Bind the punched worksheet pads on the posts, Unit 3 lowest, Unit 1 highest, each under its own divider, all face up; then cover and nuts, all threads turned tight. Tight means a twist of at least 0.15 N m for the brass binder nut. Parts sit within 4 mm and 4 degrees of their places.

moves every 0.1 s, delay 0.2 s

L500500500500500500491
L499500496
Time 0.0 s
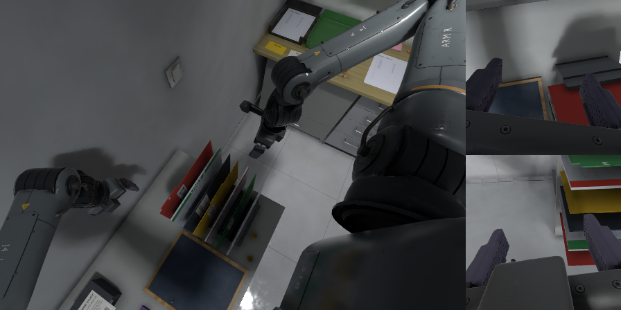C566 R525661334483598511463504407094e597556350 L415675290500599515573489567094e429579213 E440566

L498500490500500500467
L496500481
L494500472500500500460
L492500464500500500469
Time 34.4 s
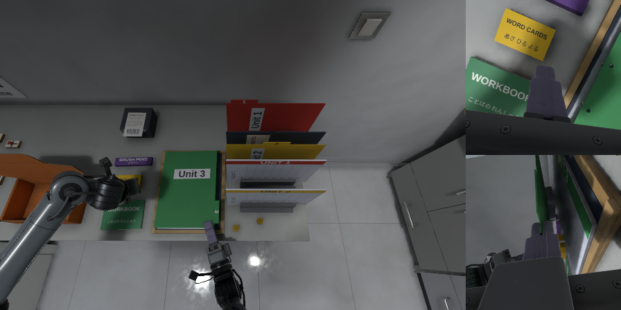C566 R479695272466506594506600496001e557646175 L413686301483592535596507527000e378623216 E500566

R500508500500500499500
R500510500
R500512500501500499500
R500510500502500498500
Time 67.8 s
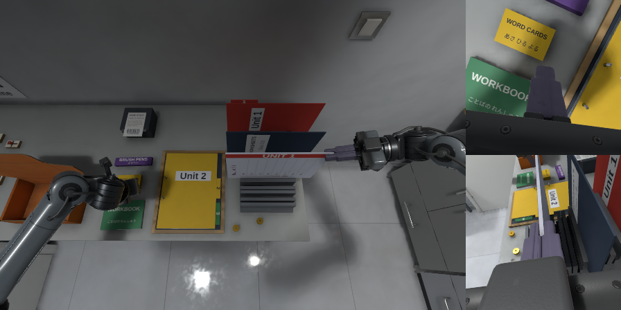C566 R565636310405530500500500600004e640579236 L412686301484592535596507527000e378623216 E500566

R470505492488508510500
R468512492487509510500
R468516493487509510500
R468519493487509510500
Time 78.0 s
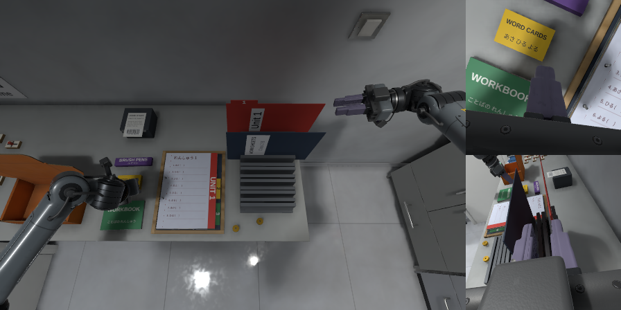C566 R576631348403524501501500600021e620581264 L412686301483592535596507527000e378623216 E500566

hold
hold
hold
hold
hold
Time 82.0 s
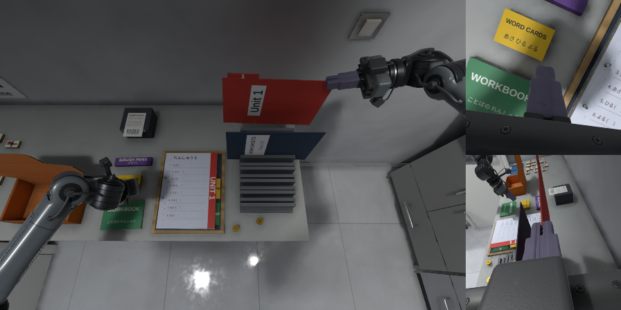C566 R562610350403524501502500600001e623570263 L413686301484592535596507527000e378623216 E500566

R467467492494507515500e511520484
R467473491493507515500
R467480489493507516500
R468486488493507515500
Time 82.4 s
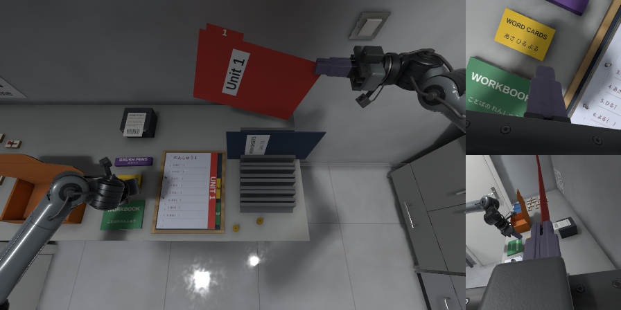C566 R547592346401502512512511599001e629575256 L412686301483592535596507527000e379623216 E500566

R467494486492507515500
R468502483491507515500
R469513480490506514500
R469521477489505513500e495524493
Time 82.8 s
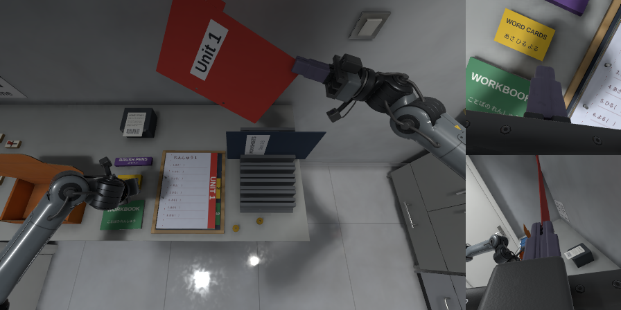C566 R532587341405482524519526595001e631586250 L413686301483592535596507527000e379623216 E500566

R471528476489505512500
R473533476489505511500
R475537476489505510500
R478538477489505509500
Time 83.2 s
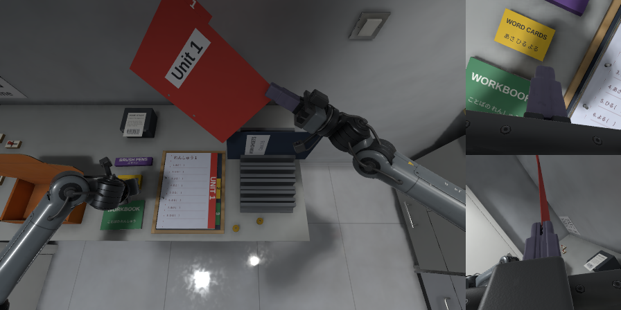C566 R519597331412469537521546587001e629597246 L413686301483592535596507527000e379623216 E500566

R480539477490505508500
R480540476490505507500e485528490
R481541476489505507500
R482540476489505508500
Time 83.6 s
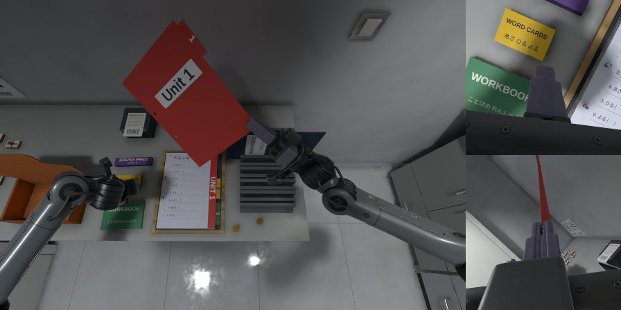C566 R510614320420466550521562576001e623611242 L412686301483592535596507527000e379623216 E500566

R483541476489506507500
R483542476488507507500
R484542475488507507500e475530479
R484541475488508507500e473528477
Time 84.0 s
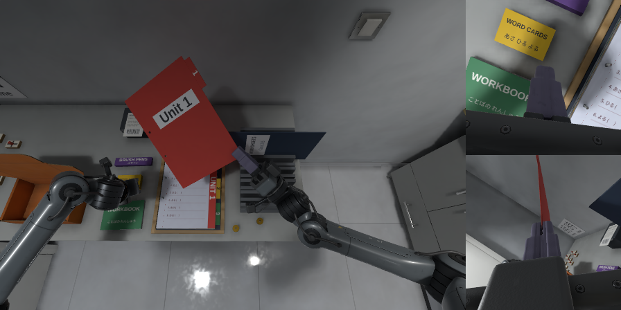C566 R502633309429468563520576561001e615625235 L412686301483592535596507527000e379623216 E500566

R484540475487509507500e470527473
R484541474487509507500e467526470
R485541474487509506500e466523469
R486539475487510506500e465520468
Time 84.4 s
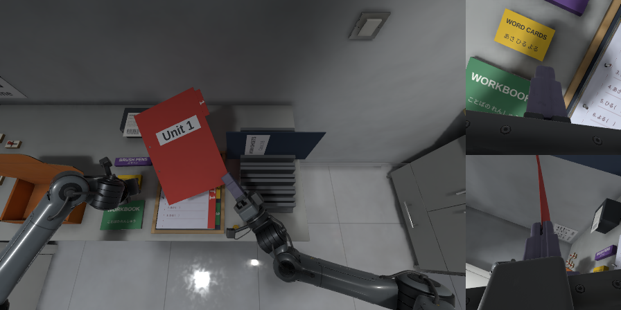C566 R495652298442475577518589542001e603638224 L412686301483592535596507527000e379623216 E500566

R487539476487510506500e463517467
R487539475487510506500e461513467
R488539475487510506500e460510467
R488539476487510506500e459507469
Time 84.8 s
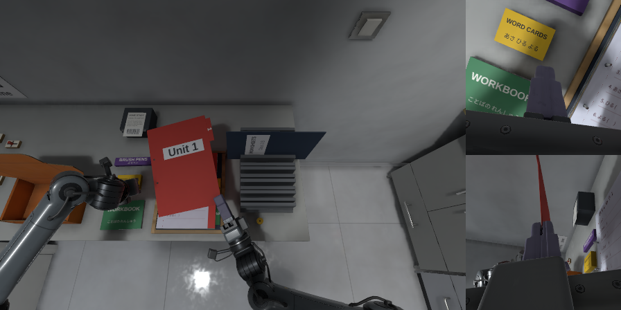C566 R489669287456487589514597521001e587647209 L412686301483592535596507527000e379623216 E500566

R490537479488509505500e461504474
R492533483491508504500e466501479
R495525489494505503500e475500487
R497516494497502502500e485499494
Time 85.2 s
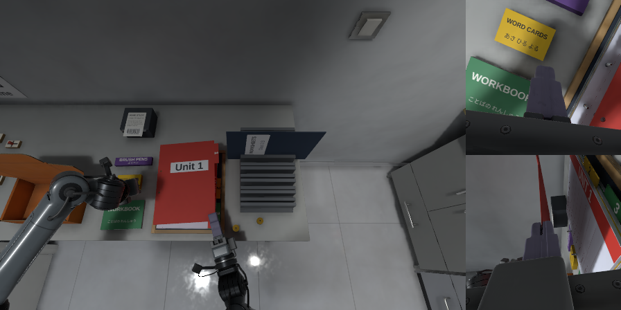C566 R484687277471502596508600500001e570650196 L412686301483592535596507527000e379623216 E500566

R500507499e493500498
R500502500500500500500e498501500
hold
hold
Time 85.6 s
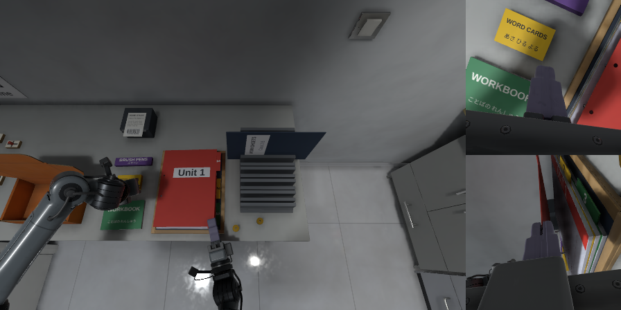C566 R483693274475506597506600496001e562650192 L412686301483592535596507527000e379623216 E500566

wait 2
R500502500
R500504500
R500505500
R500505500
